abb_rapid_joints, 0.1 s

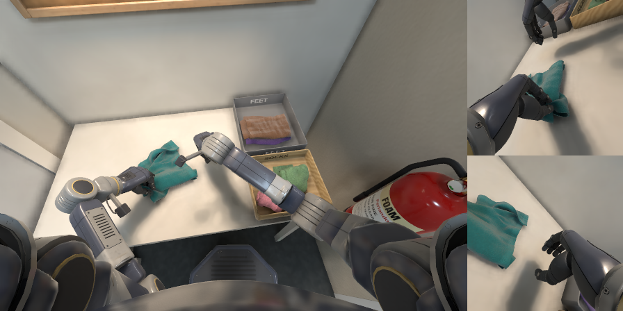R joints -7 31 -49 82 3 -66 32, 486 112 900, 6 4 -100, 89 45 7, 44, tips 15 17 124, 21 76 125, 4 76 125, -13 77 122, -28 79 109. L joints 5 -5 35 107 41 -88 -68, 362 300 868, 5 -4 -100, -85 52 -7, 2, tips 17 -35 126, 21 -52 126, 4 -54 125, -13 -48 122, -28 -49 109. Torso joints 661. Base. Head 0 58. Camera 102 1 1508, 53 0 -85, 0 -100 0
T_ROB_R: MoveAbsJ [-7.3,31.0,-48.6,81.5,2.5,-66.3,32.3], vmax, fine, tool0;
T_ROB_R: g_MoveTo 43.8;
T_ROB_R: Set_thumb [14.9,17.2,124.2];
T_ROB_R: Set_index [20.7,75.8,125.0];
T_ROB_R: Set_middle [4.0,76.3,125.2];
T_ROB_R: Set_ring [-12.6,77.1,121.6];
T_ROB_R: Set_little [-27.9,78.8,109.2];
T_ROB_L: MoveAbsJ [5.5,-5.1,35.2,106.5,41.4,-87.8,-67.9], vmax, fine, tool0;
T_ROB_L: g_MoveTo 2.4;
T_ROB_L: Set_thumb [17.3,-35.5,125.5];
T_ROB_L: Set_index [21.5,-51.9,126.1];
T_ROB_L: Set_middle [3.9,-54.0,125.4];
T_ROB_L: Set_ring [-12.8,-47.8,121.7];
T_ROB_L: Set_little [-28.0,-48.7,109.5];
Set_torso [660.9];
Set_base [0.0,0.0,0.0];
Set_head [-0.1,58.0];

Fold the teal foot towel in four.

T_ROB_R: MoveAbsJ [-10.4,31.4,-50.3,81.6,0.3,-68.8,37.9], vmax, fine, tool0;
T_ROB_R: Set_thumb [15.0,17.0,124.2];
T_ROB_R: Set_index [20.6,75.9,124.9];
T_ROB_R: Set_middle [4.0,76.3,125.1];
T_ROB_R: Set_ring [-12.6,77.2,121.6];
T_ROB_R: Set_little [-27.9,79.0,109.2];
T_ROB_L: MoveAbsJ [5.5,-5.0,35.2,106.6,41.4,-87.9,-67.9], vmax, fine, tool0;
T_ROB_L: g_MoveTo 0.0;
T_ROB_L: Set_thumb [17.4,-57.4,117.6];
T_ROB_L: Set_index [19.7,-39.1,121.2];
T_ROB_L: Set_middle [4.3,-49.1,123.2];
T_ROB_L: Set_ring [-12.5,-47.2,121.6];
Set_base [0.0,-0.1,0.0];
